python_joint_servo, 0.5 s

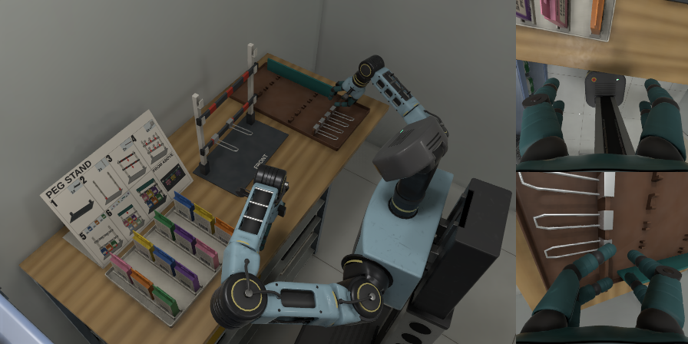R joints -19 60 45 91 65 -89 -12, 394 -621 856, 37 -5 -93, 92 -13 38, 17, tips 30 10 122, 19 43 131, -19 43 131, -19 8 119. L joints 118 41 -98 122 -69 84 -9, 366 85 974, 6 -5 -100, 2 -100 5, 112, tips 19 66 131, 19 -66 131, -19 -66 131, -19 66 131. Torso joints 601. Base. Camera 78 682 2015, 29 -56 -77, -88 -47 0
right.servo_j([-0.335, 1.041, 0.782, 1.594, 1.135, -1.553, -0.212])
right.gripper.move(0.017)
right.move_thumb(0.030, 0.010, 0.122)
right.move_index(0.019, 0.043, 0.131)
right.move_middle(-0.019, 0.043, 0.131)
right.move_ring(-0.019, 0.008, 0.119)
left.servo_j([2.066, 0.710, -1.705, 2.134, -1.203, 1.473, -0.159])
left.gripper.move(0.112)
left.move_thumb(0.019, 0.066, 0.131)
left.move_index(0.019, -0.066, 0.131)
left.move_middle(-0.019, -0.066, 0.131)
left.move_ring(-0.019, 0.066, 0.131)
torso.move(0.601)
base.move(0.000, 0.000, 0.000)

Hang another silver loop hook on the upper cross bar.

right.servo_j([-0.347, 1.006, 0.748, 1.586, 1.110, -1.502, -0.226])
right.move_ring(-0.019, 0.007, 0.119)
